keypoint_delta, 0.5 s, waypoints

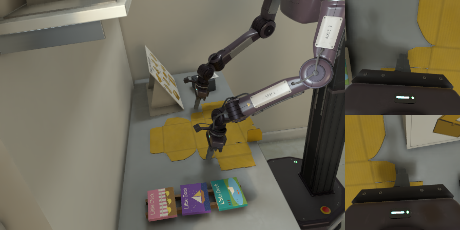R 23 824 1333, -31 95 -2, -6 0 100, 0. L 48 823 921, -31 95 -2, -6 0 100, 0. Base. Camera 850, -7 54 84, 99 13 0

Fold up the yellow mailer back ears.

R498502500499501494499501503 L497503500 B500500500
